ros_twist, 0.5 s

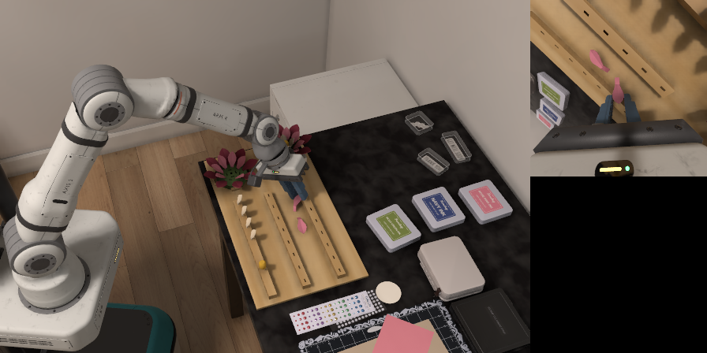R 611 241 32, 41 -7 -91, -84 35 -41, 20. Base. Camera 642 -741 1258, -7 64 -76, 100 9 -2

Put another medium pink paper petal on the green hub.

twist: {linear: {x: -0.045, y: 0.020, z: 0.111}, angular: {x: 0.19, y: -0.13, z: -0.30}}
gripper: {position: 0.017}
cmd_vel: {linear: {x: 0.000, y: 0.000}, angular: {z: 0.000}}
